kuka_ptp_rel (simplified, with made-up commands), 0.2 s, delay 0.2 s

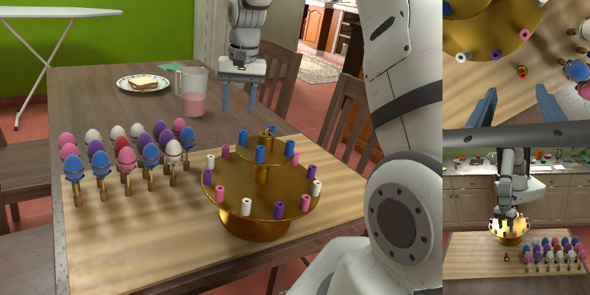R joints 34 37 95 0 49 -161, 533 -318 220, -1 0 -100, 79 61 0, 52. Torso joints 542. Base. Camera 77 297 535, 55 -68 -49, -75 -66 7

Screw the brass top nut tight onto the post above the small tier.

PTP_REL {A1 -0.09, A2 4.89, A3 -1.69, A4 0.00, A5 -3.21, A6 0.09}
